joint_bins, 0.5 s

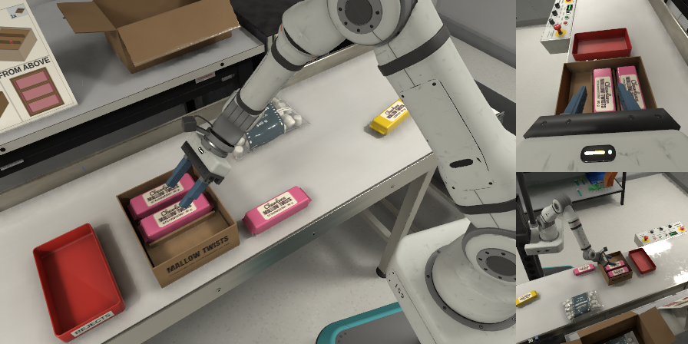R joints 53 37 109 -99 -48 -136, 532 -356 133, 75 22 -62, 27 -96 -1, 58. Torso joints 484. Base. Camera 485 198 784, -15 -64 -75, -96 28 -5

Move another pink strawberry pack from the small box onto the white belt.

125 133 125 132 130 126 133 128 128 128 128
